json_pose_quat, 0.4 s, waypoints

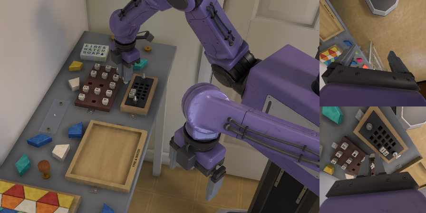R 183 -582 85, 0 0 -100, 2 100 0, 15. L 418 -68 280, 0 0 -100, 0 100 0, 94. Camera 821 213 973, -50 -49 -71, -73 68 5
{"right": {"position": [0.183, -0.582, 0.085], "rotation": [0.002, 0.009, 1.000, 0.000], "gripper": 0.015}, "left": {"position": [0.418, -0.068, 0.280], "rotation": [0.000, 0.001, -1.000, 0.000], "gripper": 0.094}}

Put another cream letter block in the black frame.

{"right": {"position": [0.166, -0.557, 0.072], "rotation": [0.000, -0.290, 0.957, 0.001], "gripper": 0.000}, "left": {"position": [0.419, -0.068, 0.279]}}
